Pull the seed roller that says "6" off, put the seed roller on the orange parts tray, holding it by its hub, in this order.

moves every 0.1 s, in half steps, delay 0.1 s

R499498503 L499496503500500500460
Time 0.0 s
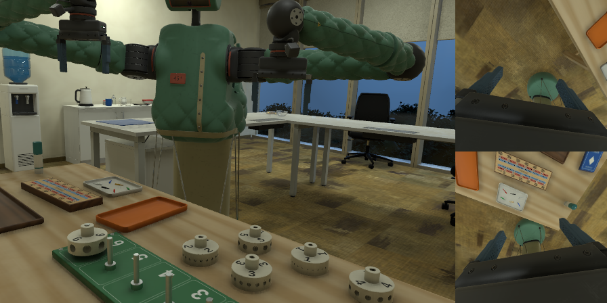C510 R402494502500600500401500515110e294457565 L530514475500600500401500515110e635475544

R499498503 L494498496500500500460
L486500489500500500460
L472502478500500500460
L458502462500500500460
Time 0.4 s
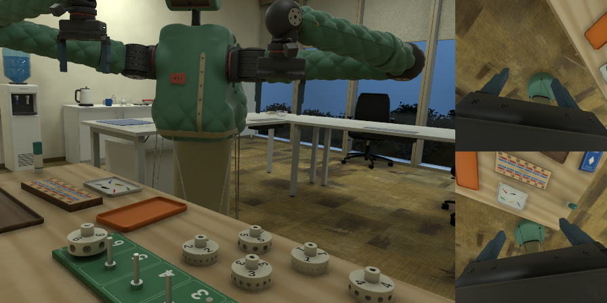C510 R402494502500600500401500515110e294457565 L527515472500600500401500515069e632475541

L442506448
L430508436
R497498504 L425510430e424500419
L424510428
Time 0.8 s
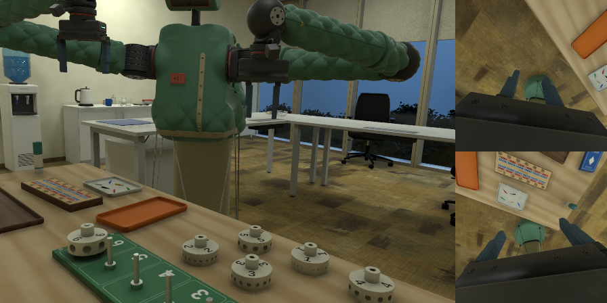C510 R402494502500600500401500515110e294457565 L514517459500600501401500515047e620475526

L424508428
L421510427
R499498503 L425512430
L425512427
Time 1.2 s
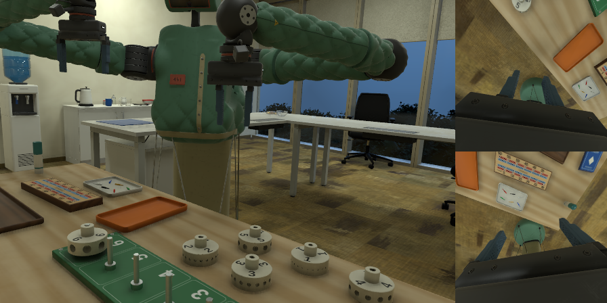C510 R401494502500600500401500515110e294457565 L497520443500600501401500515047e603476512

L425514427e407502440
L424516428e405504443
R502496504 L424516428
R502498504 L426518429
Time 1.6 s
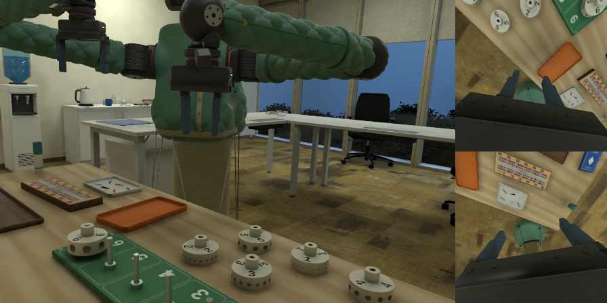C510 R401494502500600500401500515110e294457565 L481524427500600501401500515047e584477500

L428518428
L427520426
L425524427e384512462
Re505512491 L426526429e377512465
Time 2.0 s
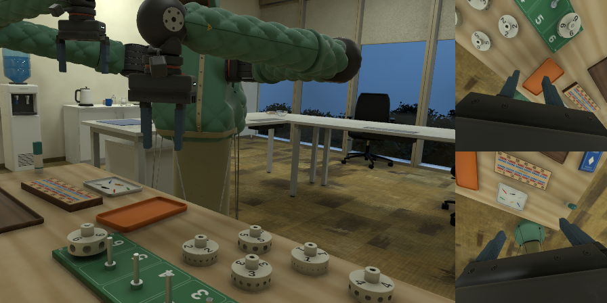C510 R401494502500600500401500515110e294457565 L465529411500600501401500515047e562479492

L431530429e375516471
Re502498495 L432536431
L439544436
L446546446
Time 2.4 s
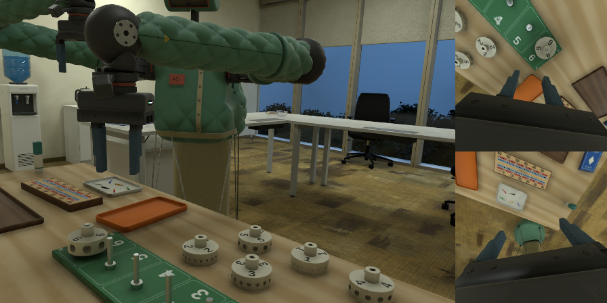C510 R401494502500600500401500515110e294457565 L451536398500600501401500515047e544480488

L464552462
L479544475
L492532488
L499520498
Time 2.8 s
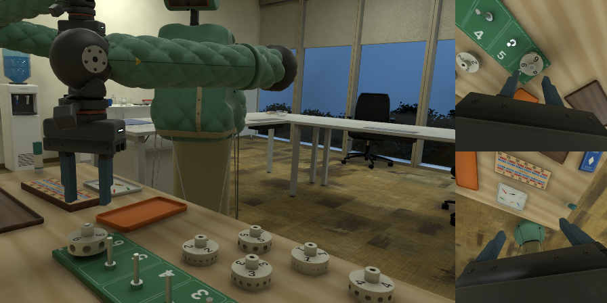C510 R401494502500600500401500515110e294456565 L443548390500600501401500515047e526486487

L503508501
L503500501498500501500
hold
hold
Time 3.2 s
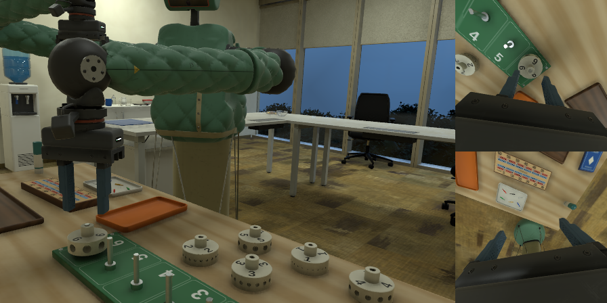C510 R401494502500600500401500515110e294456565 L443549390500600500401500515047e526487487

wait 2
L504496503
L506494504
L507494506
hold
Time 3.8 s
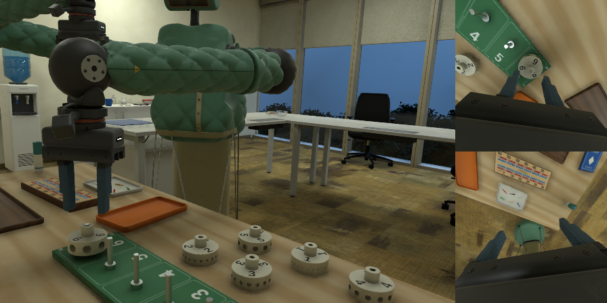C510 R401494502500600500401500515110e294456565 L443549390500600500401500515047e527487487

L502496504
hold
hold
L502506499
L503518496
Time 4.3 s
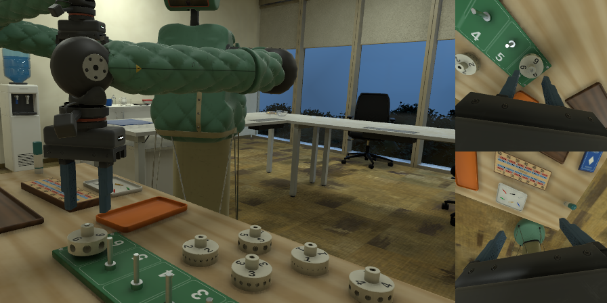C510 R401494502500600500401500515110e294456565 L444549390500600500401500515047e527487487

L501534497
L502540499
L501532502
L504516503
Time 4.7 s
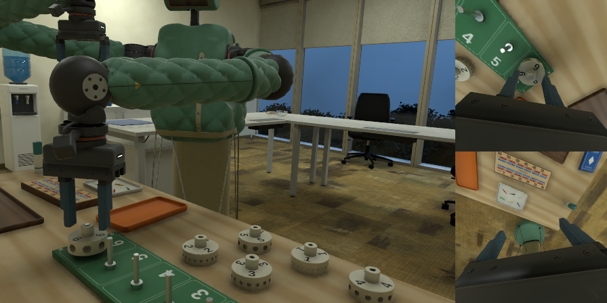C510 R401494502500600500401500515110e294456565 L444556389500600500401500515047e525490487

hold
L502498504
hold
hold
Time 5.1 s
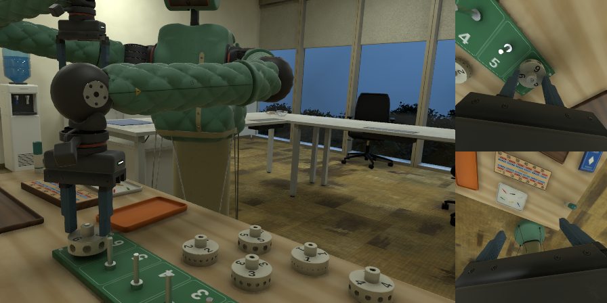C510 R401494502500600500401500515110e294456565 L444558389500600500401500515047e525492487

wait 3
L501496502
hold
hold
L502496504
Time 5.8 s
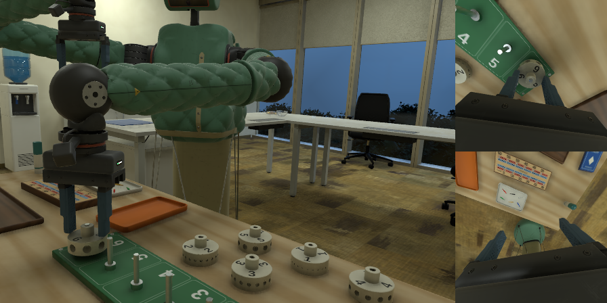C510 R401494502500600500401500515110e294456565 L443558389500600500401500515047e525492487

hold
L502496504500500500460
L502496504500500500460
L501498502500500500460
L501498502
hold
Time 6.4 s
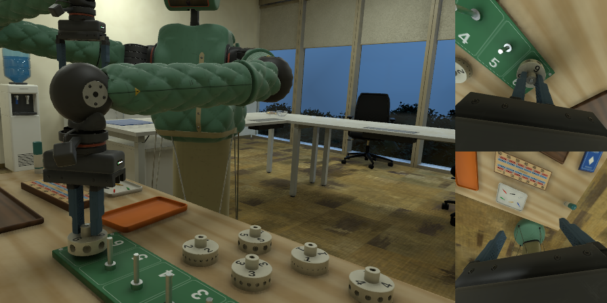C510 R401494502500600500401500515110e294456565 L444558389500600500401500515019e525492487

hold
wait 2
L501488502
L501478502
L501462502
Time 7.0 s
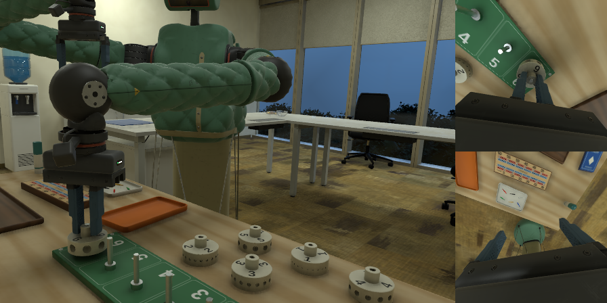C510 R401494502500600500401500515110e294456565 L444557389501600501401500515019e525491487

L501448502e475478499
L499436503
L500434504
L504446518
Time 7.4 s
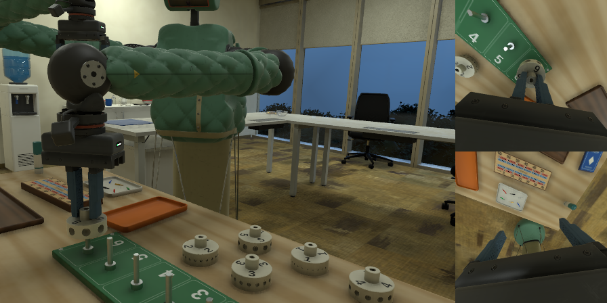C510 R401494502500600500401500515110e294456565 L443547389501600500401501515019e526485487

L512460534
L517472558
L520482579e560502505
L523492595e570506509
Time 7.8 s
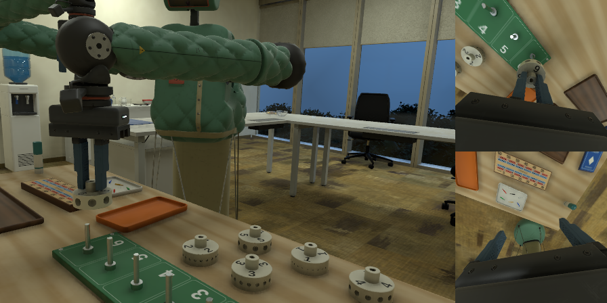C510 R401494502500600500401500515110e294456565 L445540398500600500401500515019e539483488

L523498604e572512512
L523506609e569516514
L523510604
L524518602
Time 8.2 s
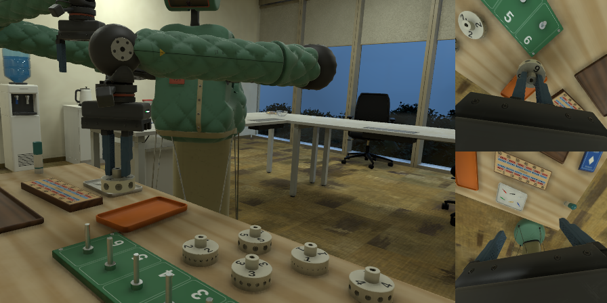C510 R401494502500600500401500515110e294456565 L450541419500600499401500515019e558484491

L523532595
L519548577
L513560556e520534510
L506560532
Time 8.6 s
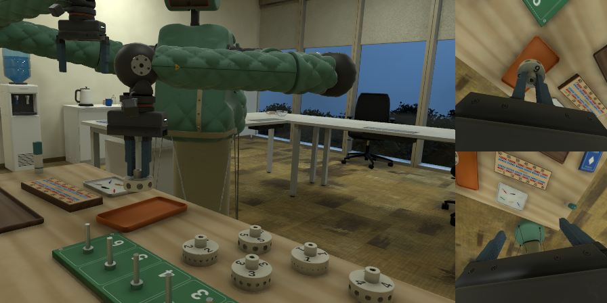C510 R401494502500600500401500515110e294456565 L454549437500600500401500515019e568490494

L504548514
L502528504
L504514503
L503502501
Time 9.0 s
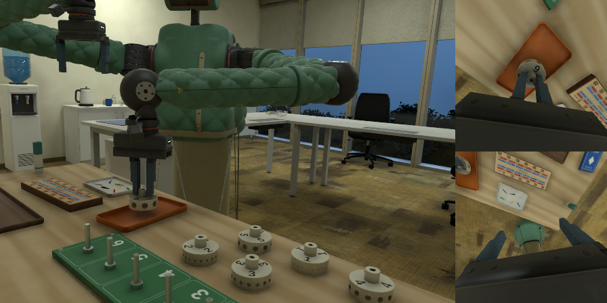C510 R401494502500600500401500515110e294456565 L455558439500600500401500515019e568493495

hold
L501496502
hold
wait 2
L503498501
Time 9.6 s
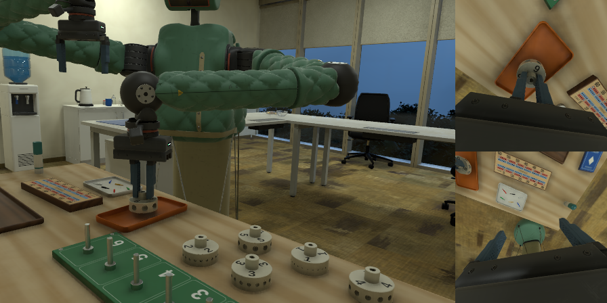C510 R401494502500600500401500515110e294456565 L455559439500600500401500515019e568494495

L503502501
L501506502
L501508502
L501506502
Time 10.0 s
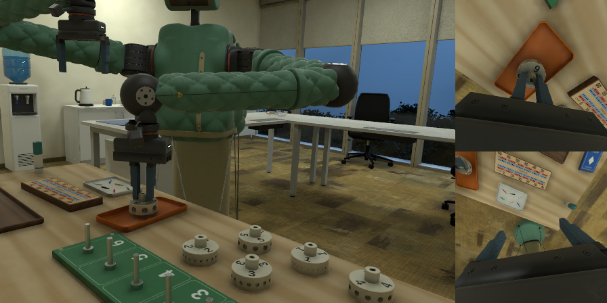C510 R401494502500600500401500515110e294456565 L455560439500600500401500515019e568494495

L504506503
L504506503
L503508501
L503496501
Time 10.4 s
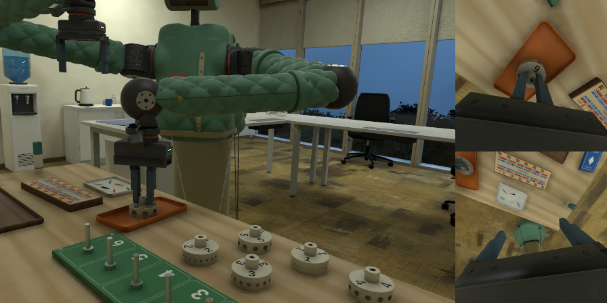C510 R401494502500600500401500515110e294456565 L455562439500600500401500515019e568495495

hold
L501496502
hold
hold
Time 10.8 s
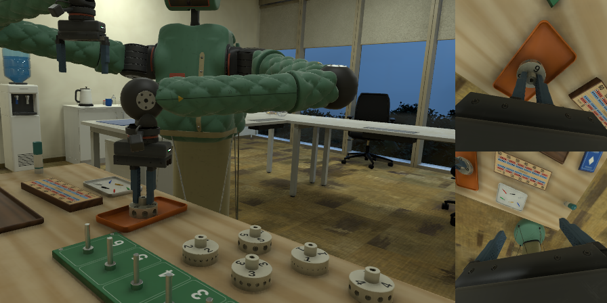C510 R401494502500600500401500515110e294456565 L455562439500600500401500515019e568495495

hold
L503496501500500500527
L503498501
hold
hold
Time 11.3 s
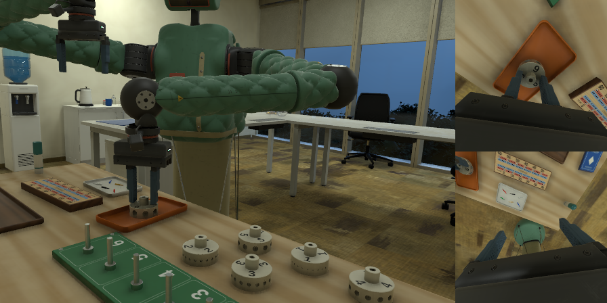C510 R401494502500600500401500515110e294456565 L455562439500600500401500515046e568495495

hold
L501492502
L501482502
L501466502
L503450501
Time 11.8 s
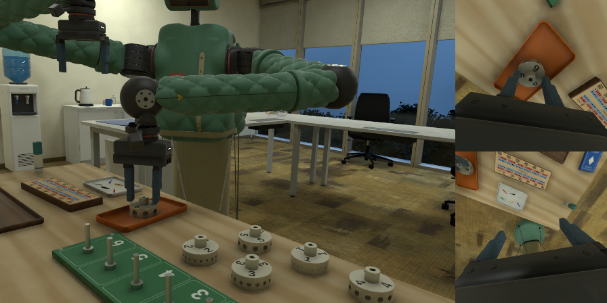C510 R401494502500600500401500515110e294456565 L455560439500600500401500515046e568494495

L504438503
L502430504e493470494
L501436502
L501444502
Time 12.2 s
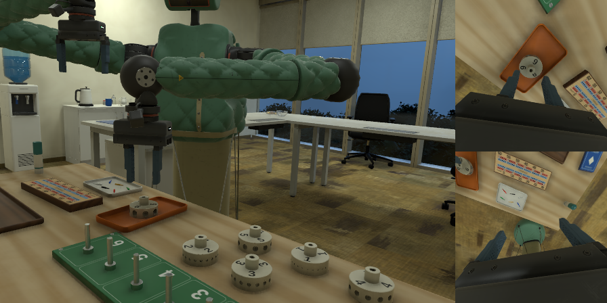C510 R401494502500600500401500515110e294456565 L455549440500600500401500515046e569490495

L503464501
L503478501
hold
L502494504
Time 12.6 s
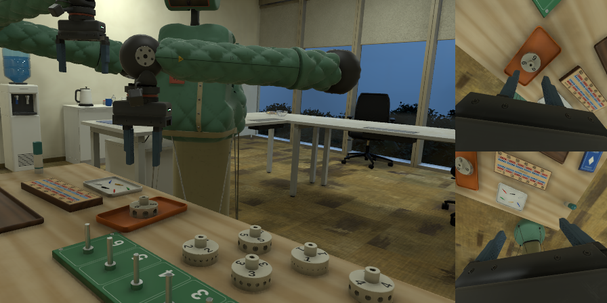C510 R401494502500600500401500515110e294456565 L455541439500600500401500515046e569486494

hold
hold
L503498501
hold
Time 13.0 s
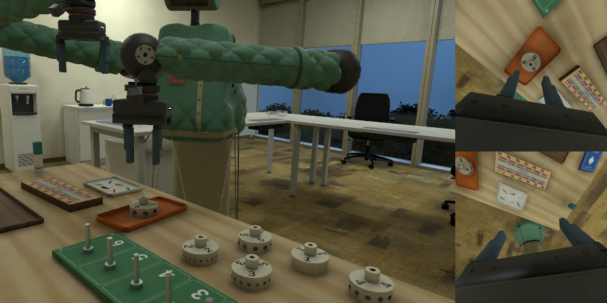C510 R401494502500600500401500515110e294456565 L455540440500600500401500515046e569485494

hold
hold
hold
hold
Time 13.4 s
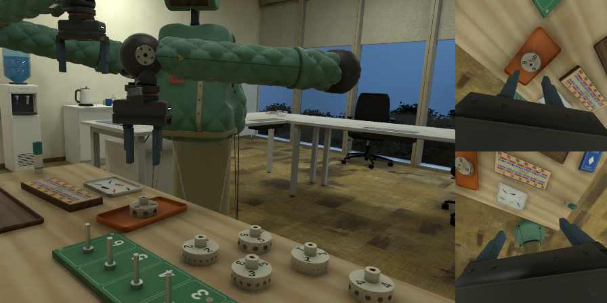C510 R401494502500600500401500515110e294456565 L455541439500600500401500515046e569486494

hold
hold
hold
hold
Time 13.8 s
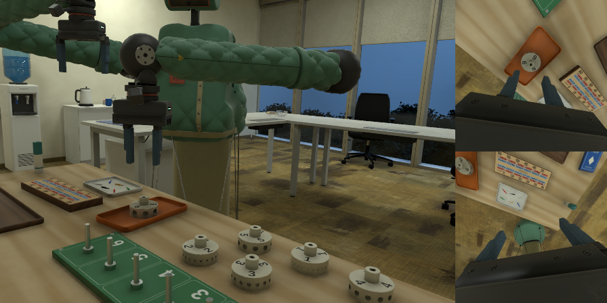C510 R401494502500600500401500515110e294456565 L455541439500600500401500515046e569486494

done
